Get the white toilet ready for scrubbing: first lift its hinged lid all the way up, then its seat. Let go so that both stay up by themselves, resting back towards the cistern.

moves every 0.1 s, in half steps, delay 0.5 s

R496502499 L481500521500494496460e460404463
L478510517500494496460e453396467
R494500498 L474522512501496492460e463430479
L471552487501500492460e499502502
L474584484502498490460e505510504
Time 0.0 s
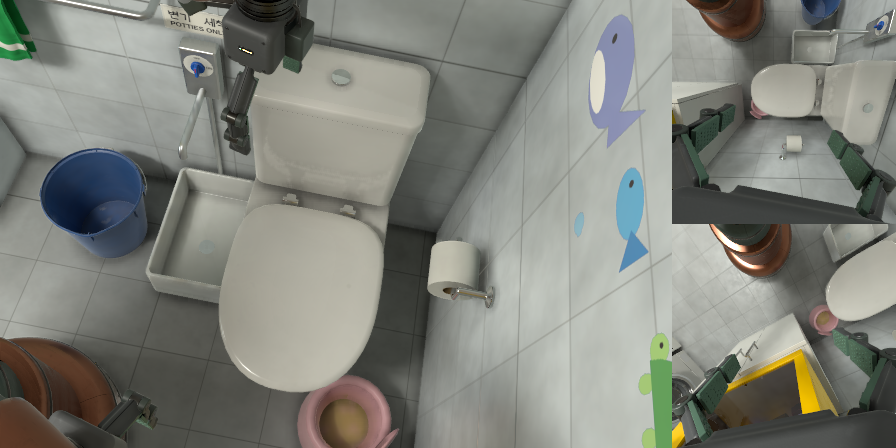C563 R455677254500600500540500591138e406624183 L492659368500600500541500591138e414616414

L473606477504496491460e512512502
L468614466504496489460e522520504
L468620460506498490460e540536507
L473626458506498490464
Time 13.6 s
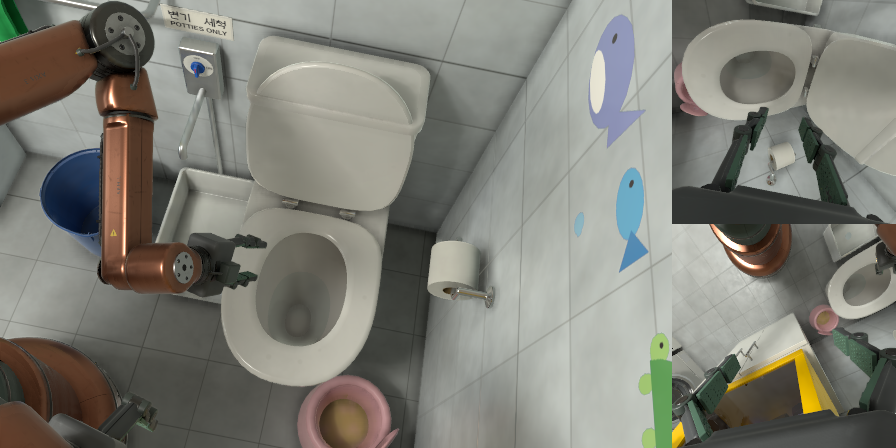C563 R456677254500600500541500591138e406624182 L484763353544580541525446580053e427679411

L485604415516508502500
L485606417516506502500
L485610421517506500500e495564363
L486614430516506502500e489558361
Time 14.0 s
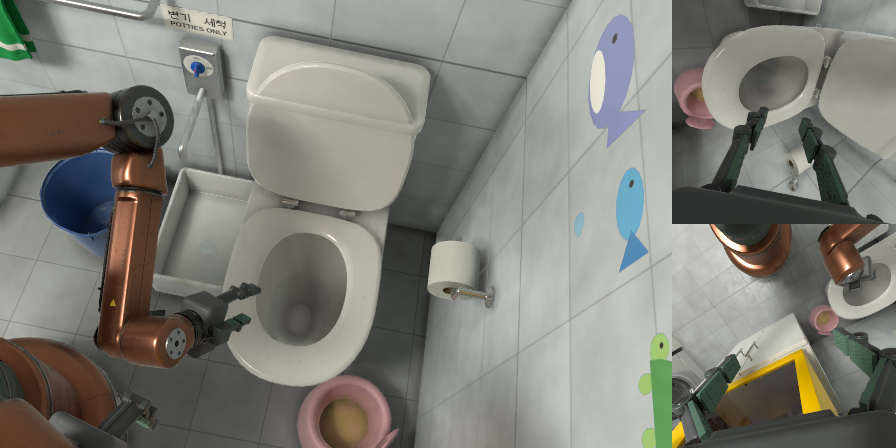C563 R456677254500600500541500591138e406623183 L482778338544576548528438573054e433702391

L491620450516508502500e480550368
L494624470516506502500e467546374
L501618492516506502500
L510602508512506502500
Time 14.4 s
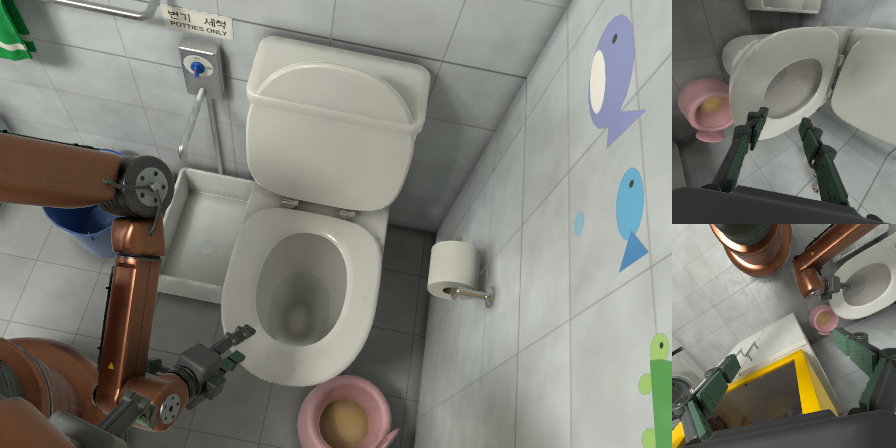C563 R455677254500600500541500591138e406623183 L479796323546570555531430564054e433717369

L519572524
L522548536502504501500
L524526539
L521514536
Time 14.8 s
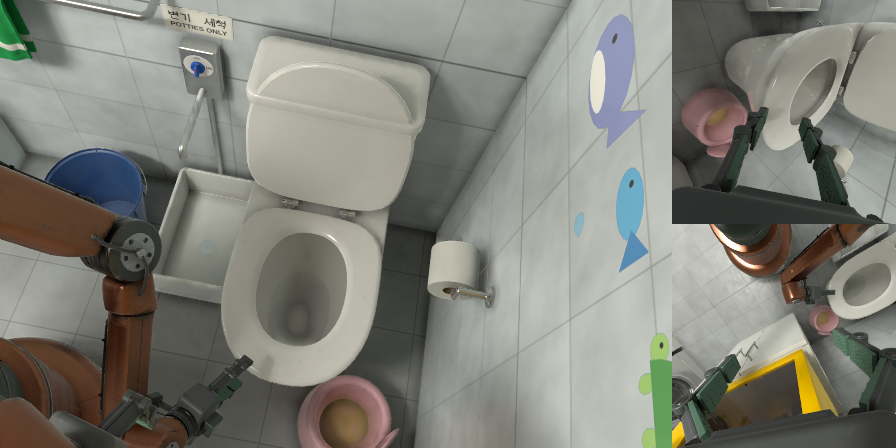C563 R455677254500600500541500591138e406623183 L478820312547563562534422553054e430727347

L519504529
L513500522
L508492514
L503484508
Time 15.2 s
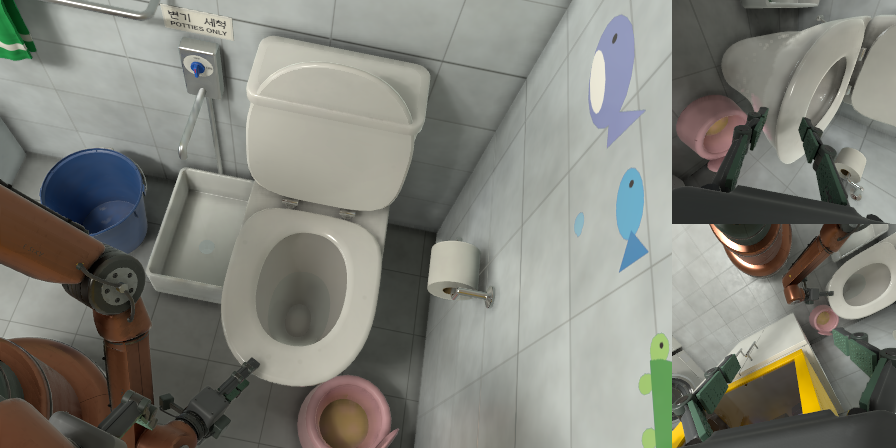C563 R455677254500600500541500591138e406624183 L481833316548560564536420548053e424731335

L500472504498500499500
L499460502497500497500
L497440503499498491500e526480527
L497422503502498488500
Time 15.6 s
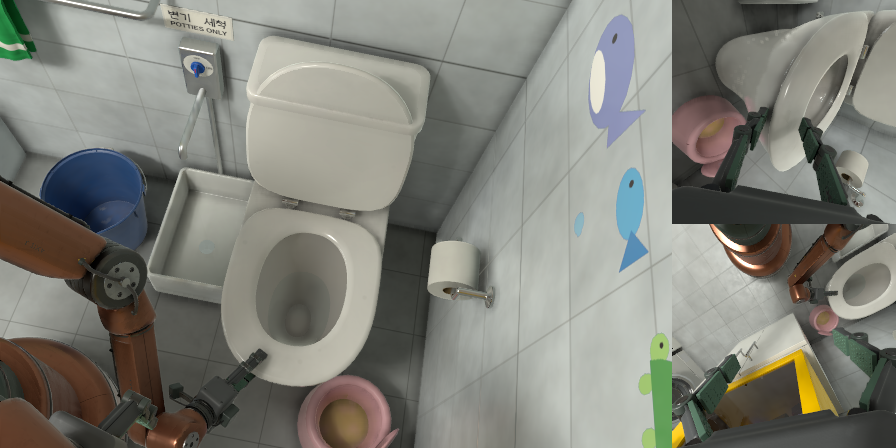C563 R455677254500600500541500591138e406624183 L485834321548560564536420548054e424731337

L499406508504498484500
L499398513505498482500
L501408515505498482500
L502430516506496485500
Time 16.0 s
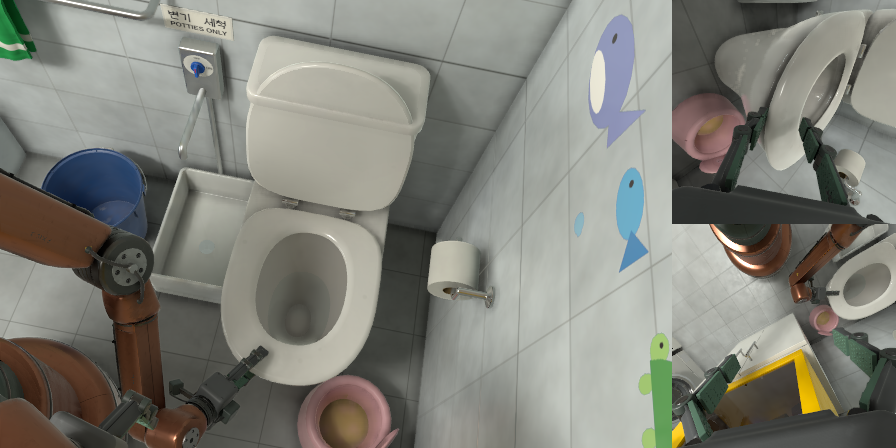C563 R456677254500600500541500591138e406624183 L485829321549561562536421550054e427730342

L501460513
L503480510
hold
L503498508503500497500
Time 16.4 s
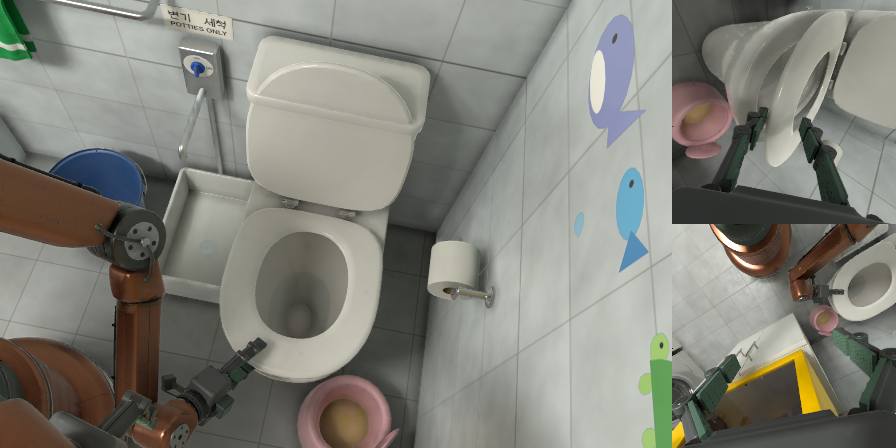C563 R456677254500600500541500591138e406624183 L485816322552557563530418550054e431725351

hold
L502496507503500497475
L500488504502500494500
L498474506500498494500
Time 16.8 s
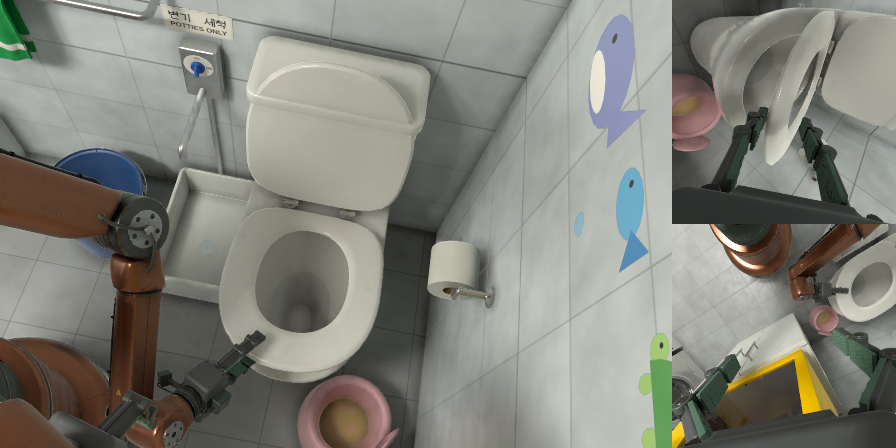C563 R455677254500600500541500591138e406624183 L484807323554554564524416549054e432724355

L502444518497498490500e517478522
L506414534495496492500e526462549
L512390552488496491500e528444579
L514382563483496494500e523434597
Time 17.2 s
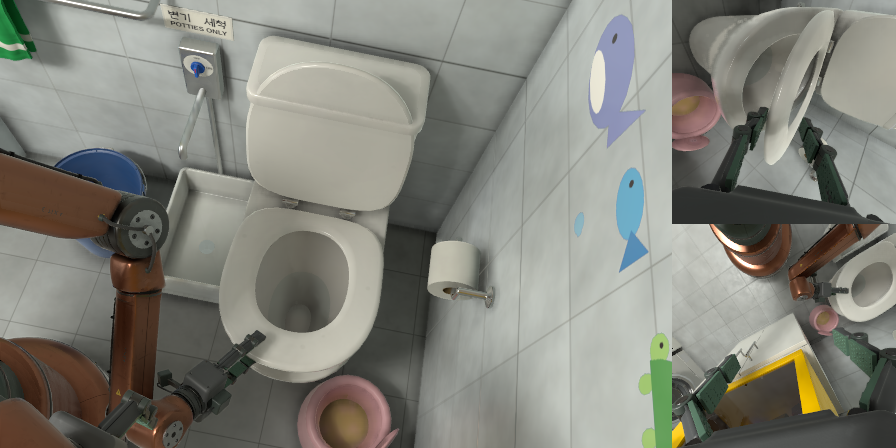C563 R455677254500600500541500591138e406624183 L485807323555553564524416549054e432724355

L515380572480496497500e517424607
L516382577480496497500e510416609
L516386581479496498500e502410606
L515390585477494498500e494400605
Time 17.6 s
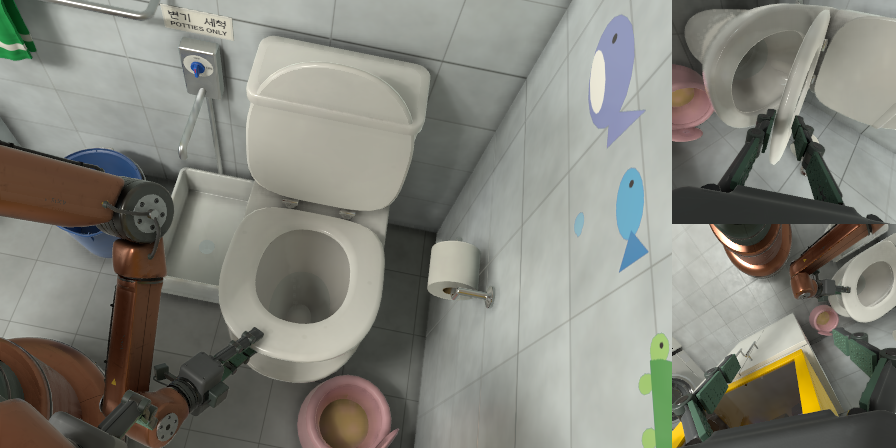C563 R455677254500600500541500591138e406623183 L484798325556553564520417551030e434720361

L516394592477494498500e486390604
L517398596477494498500e477380600
L516404603479494498500e469366597
L515408606479494498500e462350588
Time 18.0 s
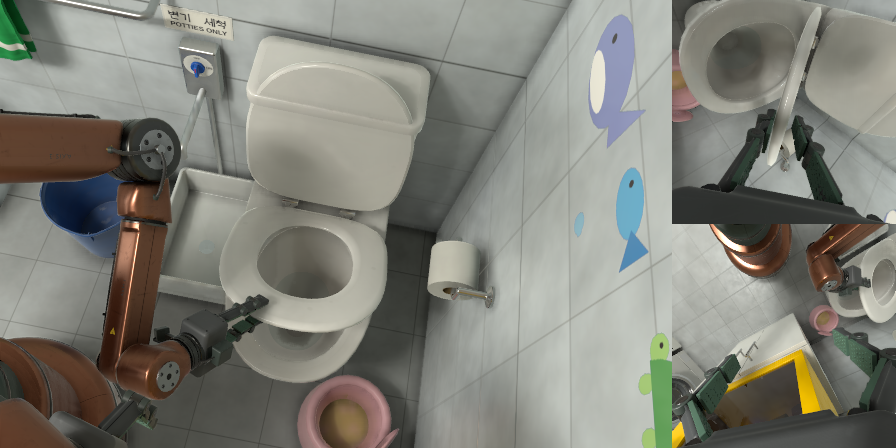C563 R455677254500600500541500591138e406624183 L487775337556561556518425564029e436707381

L515416611477494500500
L516420615477494500500
L518426620477494500500
L519432623477494500500
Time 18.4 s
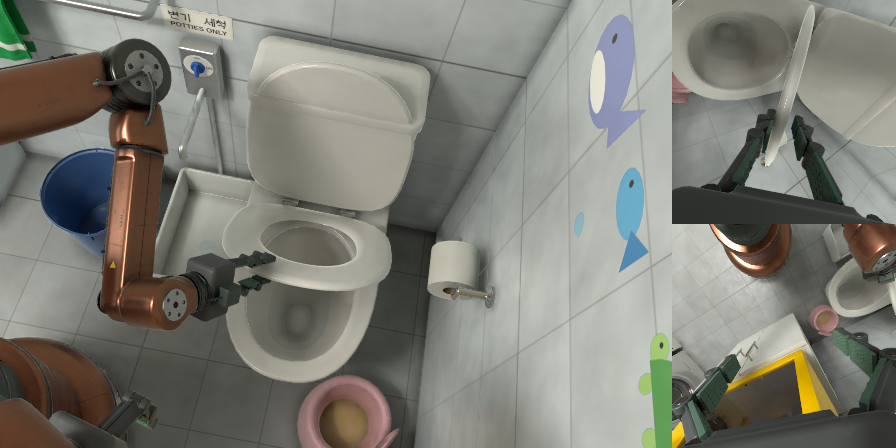C563 R455677254500600500541500591138e406624183 L490757352554569548516435575029e433688401

L520440627476492501500
L520446632478492502500
L519452636478492502500
L519460636478492502500
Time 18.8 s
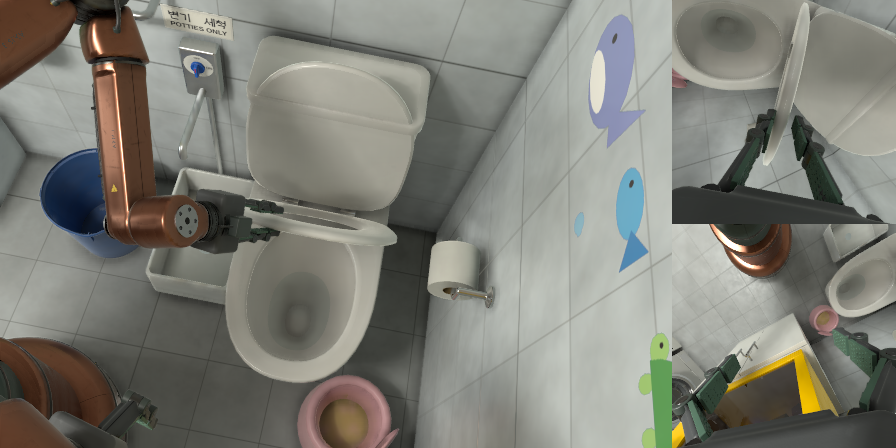C563 R455677254500600500541500591138e406624183 L493742370553575539513447584029e423656417

L517468629478494502500
L514476615480494501500
L510484596482496502500
L505490577485496501500
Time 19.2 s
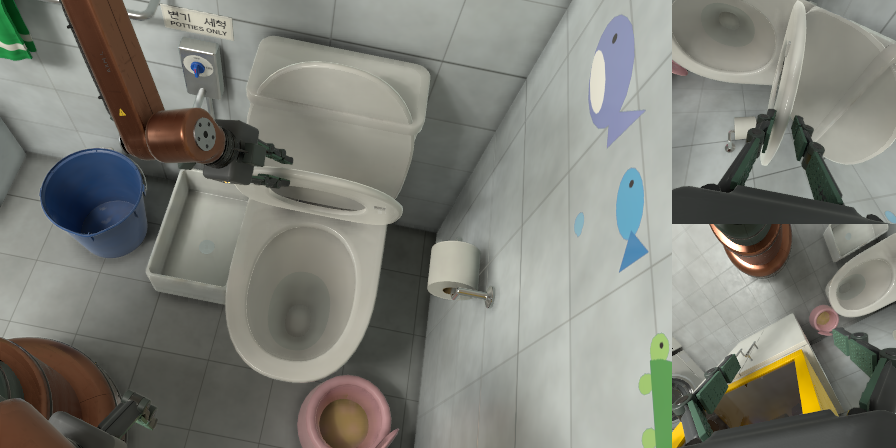C563 R455677254500600500541500591138e406624183 L497732391550581529511460591029e412618416

L502494561489498502500
L499496547491498501500
L498498538491500501500
L497500531494500500500
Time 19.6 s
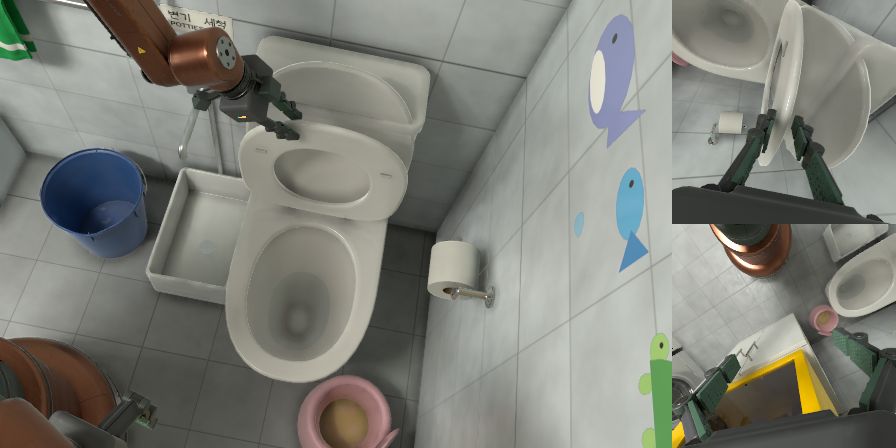C563 R455677254500600500541500591138e406624183 L500726413548586519509474596029e406603410

L496500526494500500500
L494500521496500500500
L495498519496500500500
L494498515
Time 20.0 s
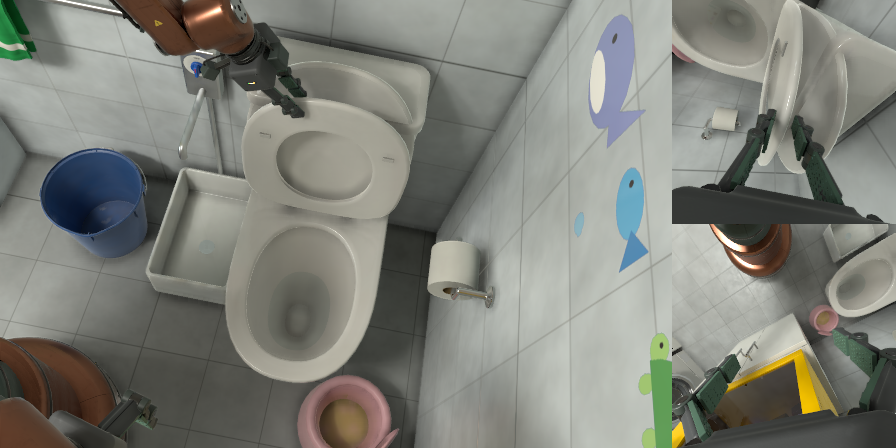C563 R455677254500600500541500591138e406624183 L502725424546588512508482598029e406601409

L494498510498498499500
hold
hold
hold
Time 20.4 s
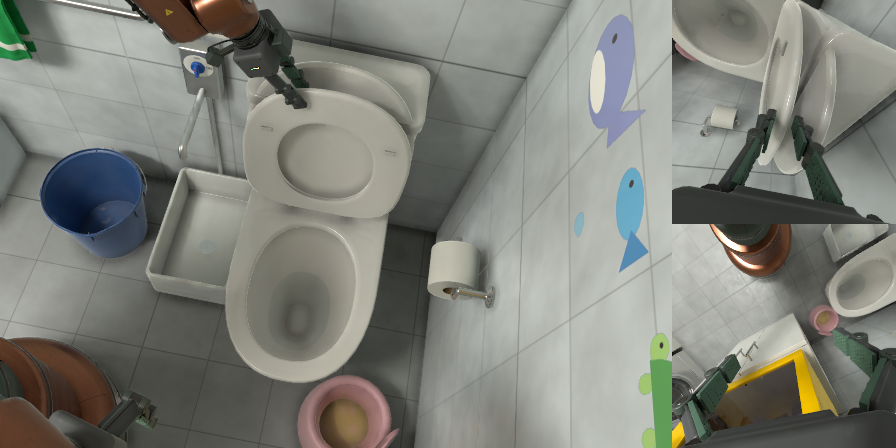C563 R455677254500600500541500591138e406624183 L503725429546589508508487599029e410600406

L491492507503498499505
L486484508
L481472505
L475462503
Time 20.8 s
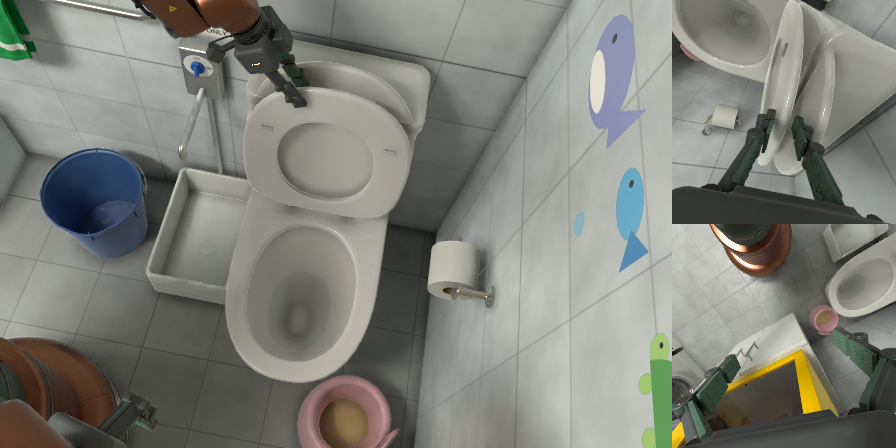C563 R455677254500600500541500591138e406624183 L503725429545589506509489599030e413600404

L470450506e510462457
L465442502e507456449
L459436484503500499500e497444441
L453432461e485440439
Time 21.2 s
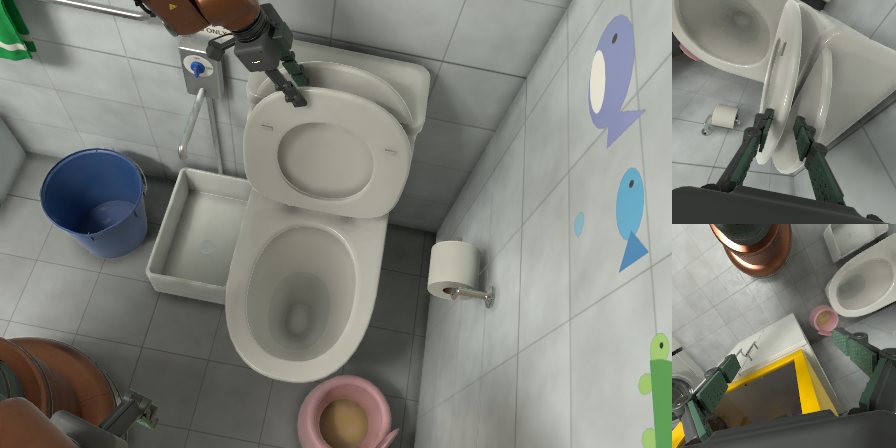C563 R456677254500600500541500591138e406624183 L503725430545589506508489599035e413599403

L453438439e478442445
L456454430500500500500e477454455
L467472434
L476486450
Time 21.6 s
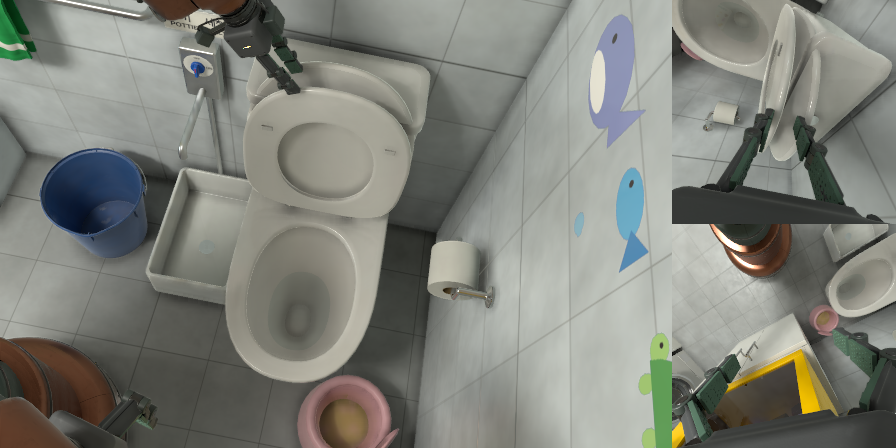C563 R455677254500600500541500591138e406624183 L499717431546589507508488599035e411592399

L485492471
hold
hold
hold
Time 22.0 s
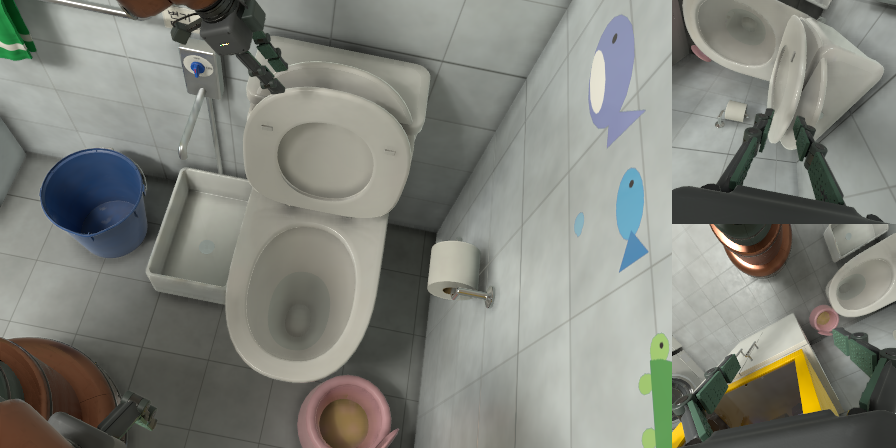C563 R455677254500600500541500591138e406624183 L492705421546588507508488599035e402582391

hold
hold
hold
hold
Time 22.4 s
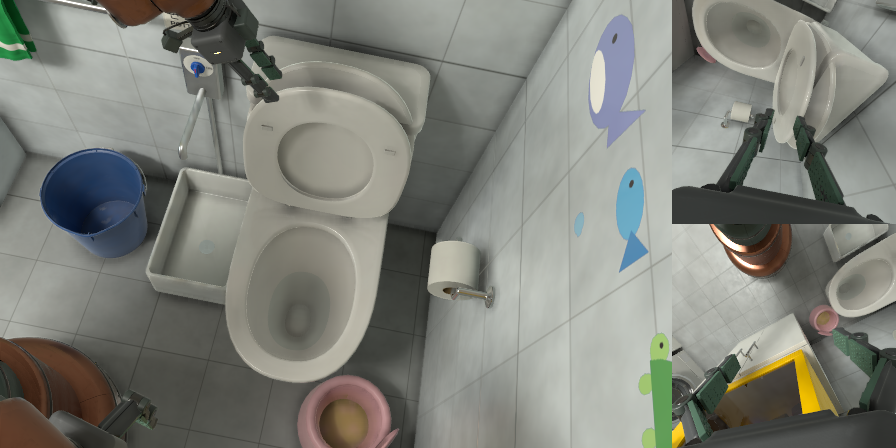C563 R455677254500600500541500591138e406624183 L490704415546588507508488599035e398579390

hold
hold
hold
hold
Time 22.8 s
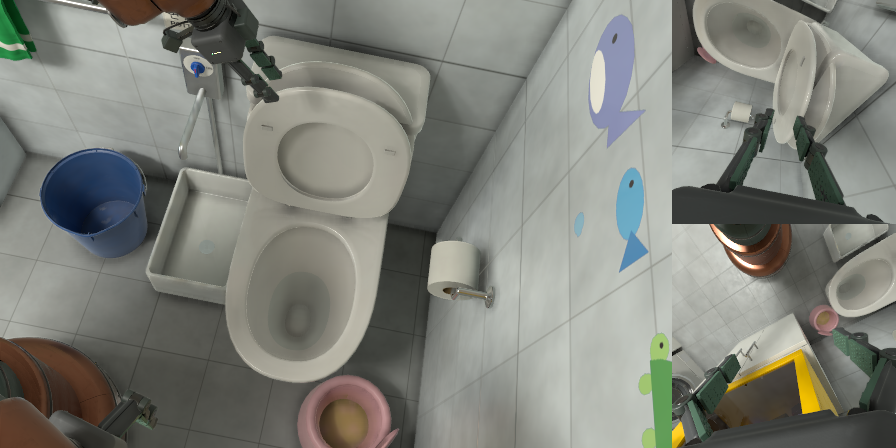C563 R455677254500600500541500591138e406624183 L490704416546589507508488599035e399579389

hold
hold
hold
hold
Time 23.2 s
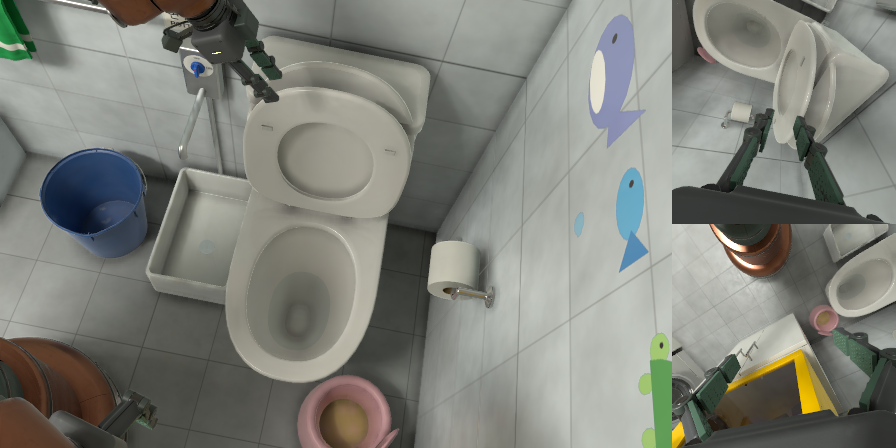C563 R455677254500600500541500591138e406624183 L490704416546589507508488599035e399579389

hold
hold
hold
hold
